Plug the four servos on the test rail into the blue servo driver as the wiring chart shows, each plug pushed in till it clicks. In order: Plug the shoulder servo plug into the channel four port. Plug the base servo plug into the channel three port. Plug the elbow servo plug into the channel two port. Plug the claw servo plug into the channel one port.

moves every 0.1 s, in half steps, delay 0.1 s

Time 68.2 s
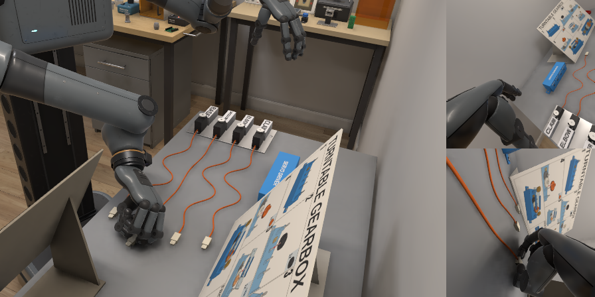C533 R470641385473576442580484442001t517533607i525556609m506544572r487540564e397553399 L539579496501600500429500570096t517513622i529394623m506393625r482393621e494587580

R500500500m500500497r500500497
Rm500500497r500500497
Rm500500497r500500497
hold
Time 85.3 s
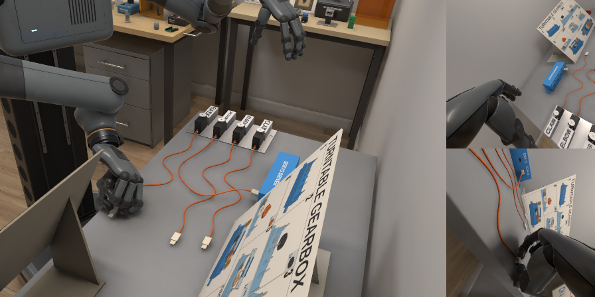C533 R459637403483576438589484456001t517533607i525556609m506544565r487541558e387554395 L539579496501600500429500570096t517513622i529394623m506393625r482393621e494587580

R532444517499478501500
R542454521500472503500
R549472526501466501500
R556486527501464501500t502509496i499491494r500501500
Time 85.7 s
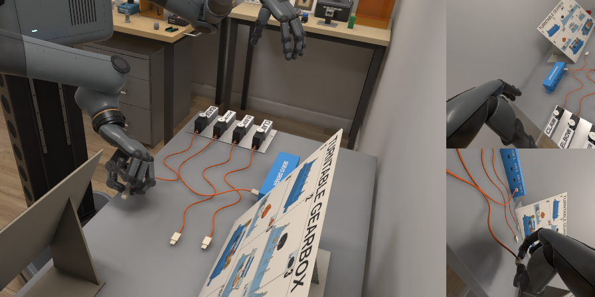C533 R468628408495576436596485476001t517533607i525556609m506545563r487542556e389545396 L539579496501600500429500570096t517513622i529394623m506393625r482393621e494587580

R557492529501462501500t502511495i499490493
R557494529500462500500t502513494i499488492
R556494527500462500500t503515493i499486490
R556496527501462501500t503517492i499484489
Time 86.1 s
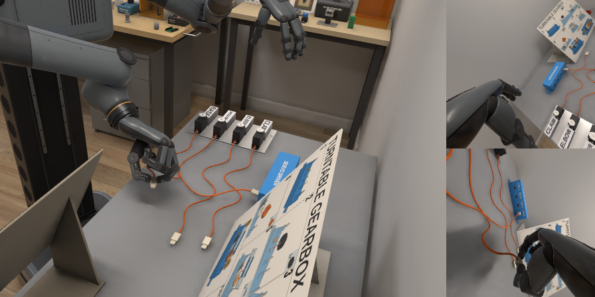C533 R480627413510576436599487500001t517533607i525556609m506545563r486543556e392543397 L539579496501600500429500570096t517513622i529394623m506393625r482393621e494587580

R559494527501462501500t504519490i499483487
R557496526501462501500
R556496527501462501500t504521489i499480486
R557494526500464500500
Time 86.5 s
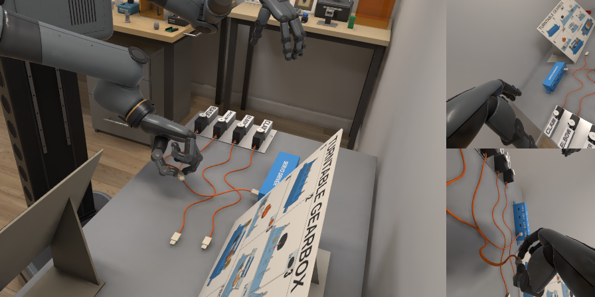C533 R493626419526577442595488528001t517533607i525556609m506545563r486543556e396540399 L539579496501600500429500570096t517513622i529394623m506393625r482393621e494587580

R559494527500462500500
R557494526501462501500
R557496526501462501500
R559496527501462501500
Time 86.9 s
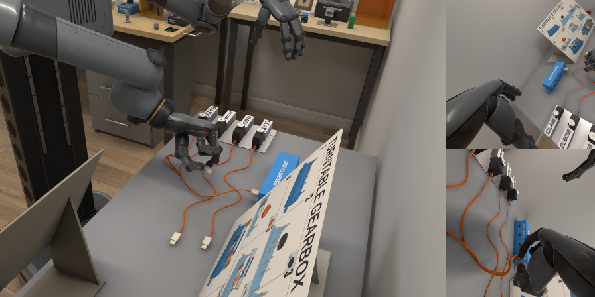C533 R506625425541577451584489553001t517533607i525556609m506545563r486543556e404536403 L539579496501600500429500570096t517513622i529394623m506393625r482393621e494587580

R559498525501462501500
R559504519501464501500
R556516510501466501500
R552526500501470501500
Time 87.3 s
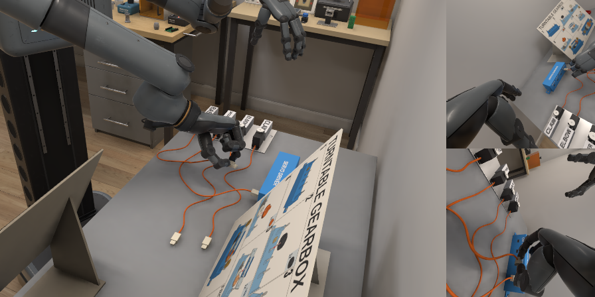C533 R521626431553578466564490576001t517533607i525556609m506545563r486543556e418530416 L539579497501600500429500570096t517513622i529394623m506393625r482393621e494587580

R543536490501474501500
R532534487500482500500
R520526489500488500500
R511514495500494500500
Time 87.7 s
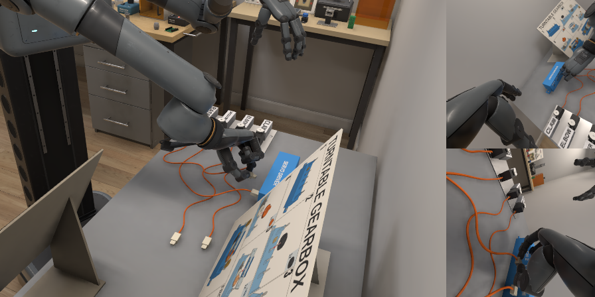C533 R528633429556579474553490584001t517533607i525556609m506545563r486543556e426538423 L539579496501600500429500570096t517513622i529394623m506393625r482393621e494587580

Rt503518490i499482487
Rt502514493i499485490m500500499r500500499
Rt501509496i499489494r500501499
Rt502509496i499490494
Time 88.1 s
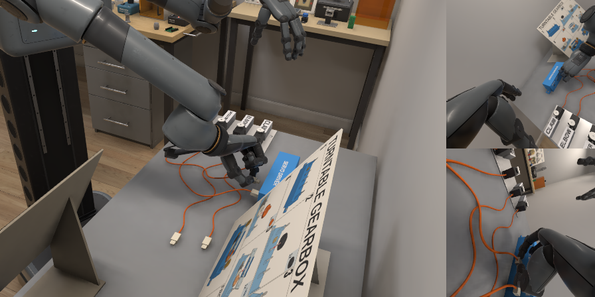C533 R529634429557579475551490585001t517533608i525556609m506545563r486543556e426539424 L539579496501600500429500570096t517513622i529394623m506393625r482393621e494587580

hold
Rr500499501
hold
hold
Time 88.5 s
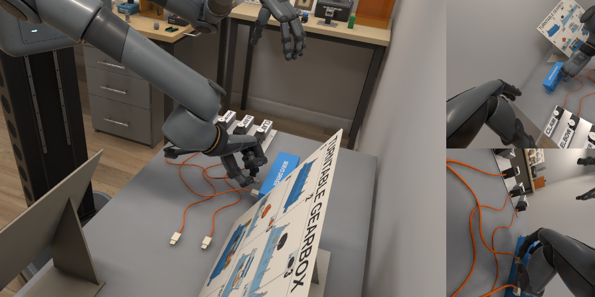C533 R529634429557579475551490585001t517533608i525556610m506545563r486543556e426539424 L539579496501600500429500570096t517513622i529394623m506393625r482393621e494587580

R504502499501498499500
R513504496502498496500
R516506493502498496500
R511504495500498497500
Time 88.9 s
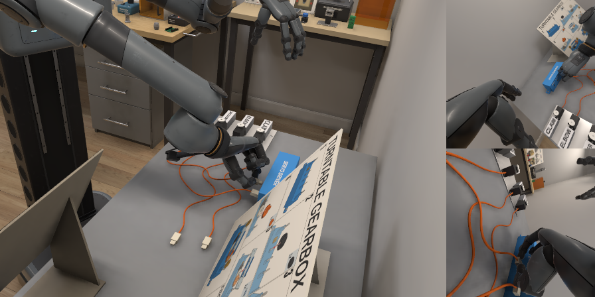C533 R531635428558578477550489586001t517533608i525556610m506545563r486543556e427542424 L539579496501600500429500570096t517513622i529394623m506393625r482393621e494587580

R506500497500498497500t502511496i499489494m500500501
hold
R501500499
R501502499
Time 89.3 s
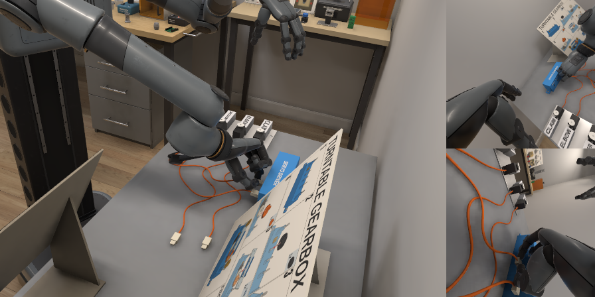C533 R532634428560577477549488586001t517533608i525556610m506545563r486543556e427543424 L539579496501600500429500570096t517513622i529394623m506393625r482393621e494587580

hold
hold
R501500499
R504502496
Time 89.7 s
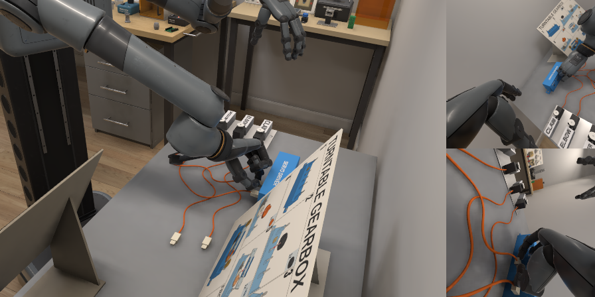C533 R533635428560577477549488586001t516533608i525556610m506545563r486543556e427544424 L539579496501600500429500570096t517513622i529394623m506393625r482393621e494587580

R506502497
R506502497t502512494i499489493
R507502496t503514493i499487491
Rt503516492i499485490
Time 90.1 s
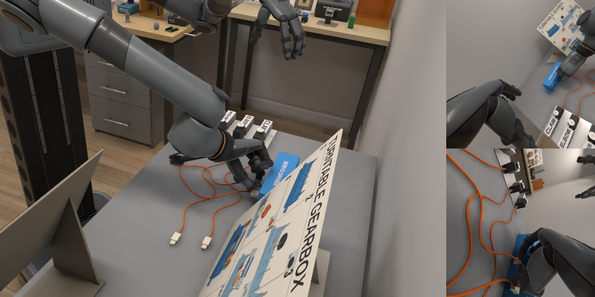C533 R533635427559577477549488586001t516533608i525556610m506545563r486543556e427544425 L539579496501600500429500570096t517513622i529394623m506393625r482393621e494587580

R506502495t504518490i499483488
Rt504520489i498482487
Rt505522487i499480485
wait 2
R503500497
R500500500
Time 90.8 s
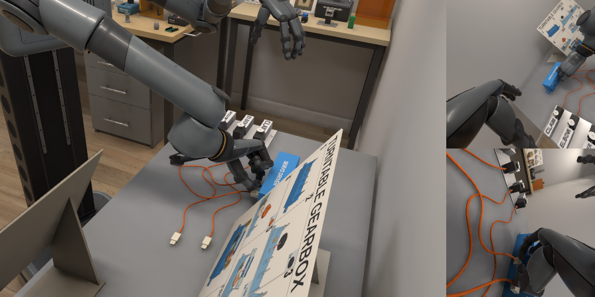C533 R533635427559577477549488586001t516533608i525556610m506545563r486543556e427544425 L539579497501600500429500570096t517513622i529394623m506393625r482393621e494587580

R499500501
R496498501
Rt505520488i499482486
Rt504516491i499485490m500500499r500501499
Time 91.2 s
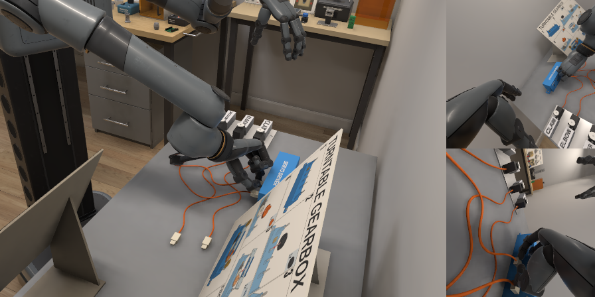C533 R532635428560577477549488586001t516533608i525556610m506545563r486543556e427544424 L539579496501600500429500570096t517513622i529394623m506393625r482393621e494587580

R500496500t503512494i499489493
Rt503511495i499490494
hold
Rt503511494r500499501
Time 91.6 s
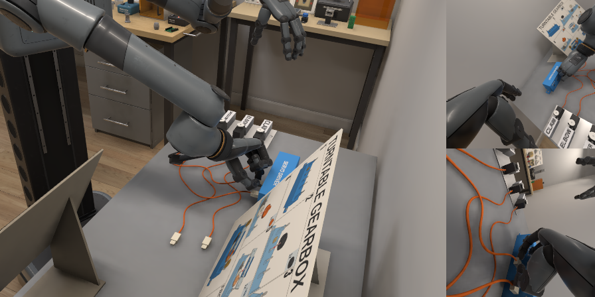C533 R532634428560577477549488586001t516533608i525556610m506545563r486544556e427543424 L539579496501600500429500570096t517513622i529394623m506393625r482393621e494587580

hold
R503502497
R504502496
R504502496
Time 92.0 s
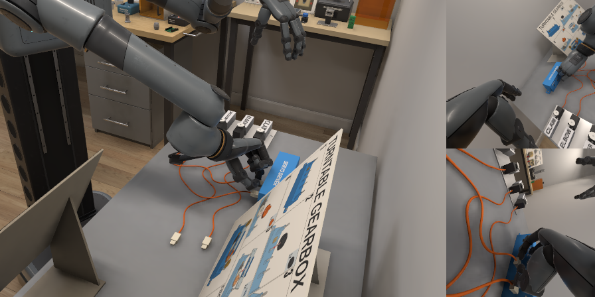C533 R533634427560577477549488586001t516533608i525556610m506545563r486543556e427544424 L539579496501600500429500570096t517513622i529394623m506393625r482393621e494587580

R506502495t503513493i499488492m500500501
R506502495t503515492i499486491
R506502495t504518491i499485490
Rt504520489i499483488
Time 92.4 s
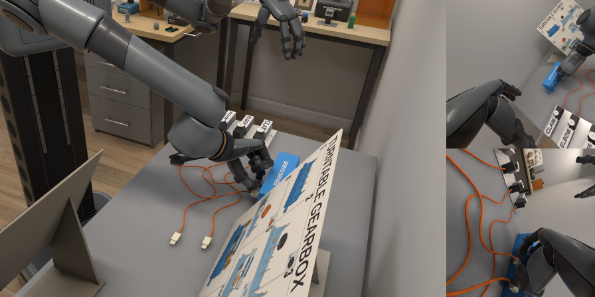C533 R533634427560577477549488586001t516533608i525556609m506545563r486543556e427544425 L539579497501600500429500570096t517513622i529394623m506393625r482393621e494587580

Rt505521488i499481487
Rt505522487i499480486
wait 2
R503500497
R500500500
R497500500
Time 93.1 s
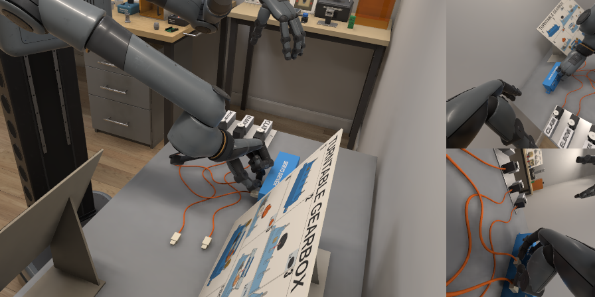C533 R533634427560577477549488586001t516533608i525555610m506545563r486543556e427544425 L539579496501600500429500570096t517513622i529394623m506393625r482393621e494587580

R496500501
R497502503t505521487i499482487
R501504504t504517491i499486491m500500499r500501499
Rt503512494i499490494
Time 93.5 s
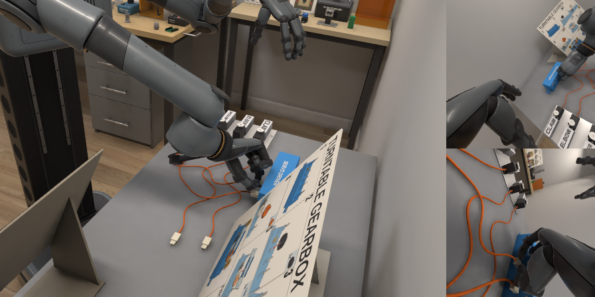C533 R533634428560577477549488586001t516533608i525555610m506545563r486543556e427544424 L539579496501600500429500570096t517513622i529394623m506393625r482393621e494587580

Rt503513493
Rt503512494
R500502500
Rt504515492i499488492m500500501r500499501
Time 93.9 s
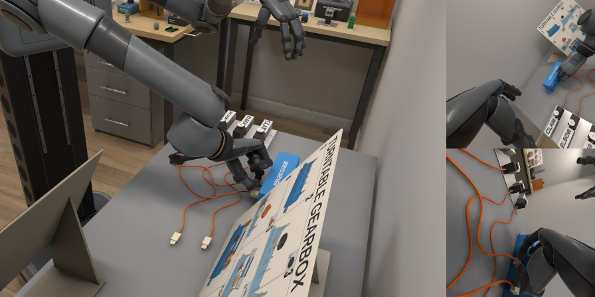C533 R533635428560577477549488586001t516533608i525555610m506545563r486544556e427544424 L539579496501600500429500570096t517513622i529394623m506393625r482393621e494587580

R503502500t503512494i499491494
R504504499
R506504497t503513493i499490493
R509502497t504515492i499488492
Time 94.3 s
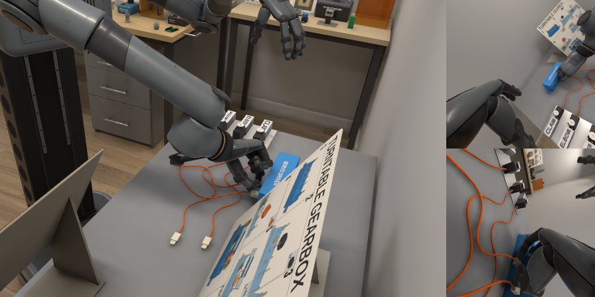C533 R533635428559577477549488586001t516533608i525555609m506545563r486543556e427545425 L539579496501600500429500570096t517513622i529394623m506393625r482393621e494587580

R509500495t504517491i499486491
Rt505519489i499484490
Rt505521488i499483489
Rt505523486i498481486
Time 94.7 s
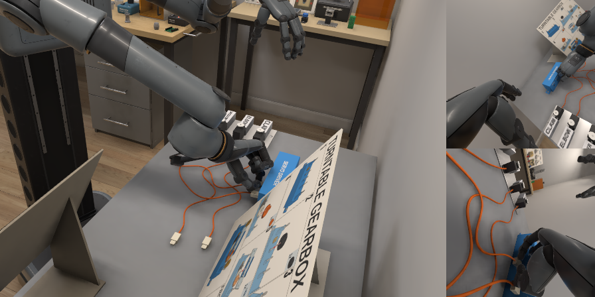C533 R533635428559577477549488586001t516533608i525555609m506545563r486543556e428545425 L539579496501600500429500570096t517513622i529394623m506393625r482393621e494587580

hold
hold
R503500497
R500500500
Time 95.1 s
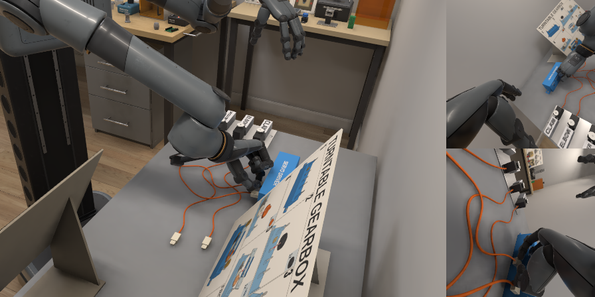C533 R533635428559577477549488586001t516533608i525555609m506545563r486543556e427545425 L539579496501600500429500570096t517513622i529394623m506393625r482393621e494587580

R499500501
R496500501
R497496503
Rt505519489i499484490m500500499
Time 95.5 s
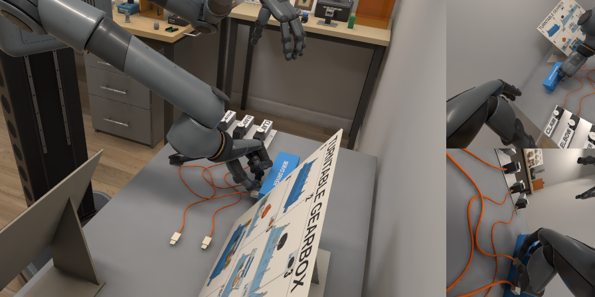C533 R533635428560577477549488586001t516533608i525555610m506545563r486543556e427544424 L539579496501600500429500570096t517513622i529394623m506393625r482393621e494587580

R500496500t504515492i499488493r500501499
R500498500t504512494i499491495
hold
hold
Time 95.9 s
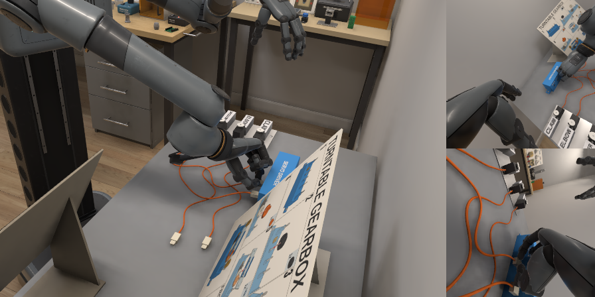C533 R533634428560577477549488586001t516533608i525556610m506545563r486544556e427543424 L539579496501600500429500570096t517513622i529394623m506393625r482393621e494587580

R501500499
R504500499
R504500499
R507498496t503513493i499489494m500500501r500499501
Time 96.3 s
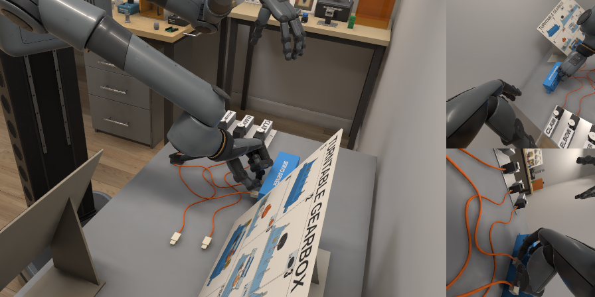C533 R533634428559577477549488586001t517533608i525556610m506545563r486544556e427544425 L539579496501600500429500570096t517513622i529394623m506393625r482393621e494587580

Rt504515492i499487492
R507500496t504517490i499486490
R507498496t504519489i499484489
R504498496t504521488i499482488
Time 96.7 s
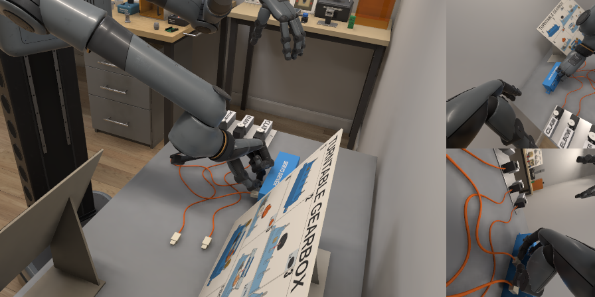C533 R533634427559577477549488586001t518533608i525556610m506545563r486543556e428544425 L539579496501600500429500570096t517513622i529394623m506393625r482393621e494587580

Rt504522486i498480486
hold
hold
R507500496t503522487i498480484
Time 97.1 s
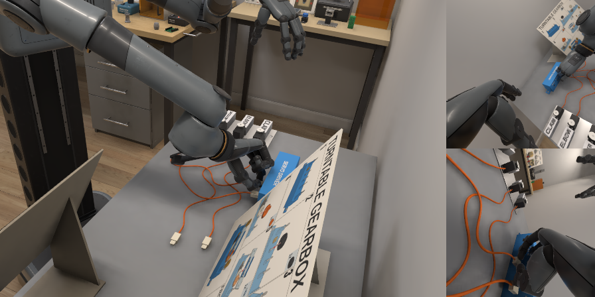C533 R533634427559577477549488586001t517533608i525556610m506545563r486543556e428544425 L539579496501600500429500570096t517513622i529394623m506393625r482393621e494587580

R510500493497502500500
R512500492496502501500
R513500491496500501500
R513502488
